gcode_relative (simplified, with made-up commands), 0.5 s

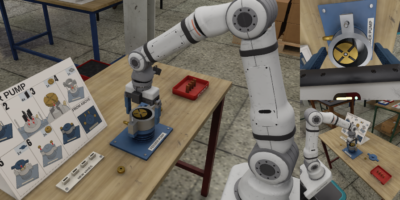R 507 -67 103, 0 0 -100, -100 9 0, 110. Camera 113 694 725, 36 -76 -55, -90 -44 0

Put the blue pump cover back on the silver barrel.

G91 G1 X1.4 Y-2.9 Z35.3 A0.0 B0.1 C3.9 S69.6
